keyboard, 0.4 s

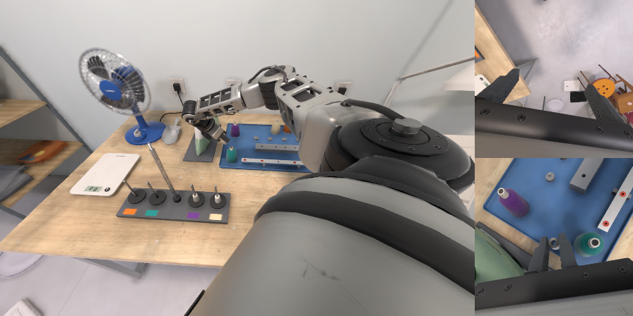R -54 434 555, 46 81 36, 61 0 -79, 17. L -510 124 -139, 0 100 0, -63 0 -78, 110. Base. Head -51 45. Camera 520, 0 71 71, 100 0 0

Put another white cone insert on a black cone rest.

R> a54 r56 s46 q10 x17
